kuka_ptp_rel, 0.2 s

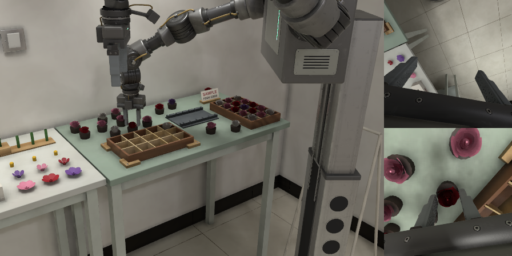R joints 72 21 -112 38 -59 10 33, 619 -352 46, 0 0 -100, -99 17 0, 41. L joints 129 30 -129 93 -72 32 146, 555 304 453, 0 0 -100, 0 100 0, 110. Torso joints 935. Base. Camera 400 1273 738, -2 -91 -40, -100 2 1

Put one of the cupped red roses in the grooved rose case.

R: PTP_REL {A1 0.92, A2 1.19, A3 0.76, A4 2.65, A5 -0.93, A6 -1.07, A7 0.69}
R: GRIP(38.0)
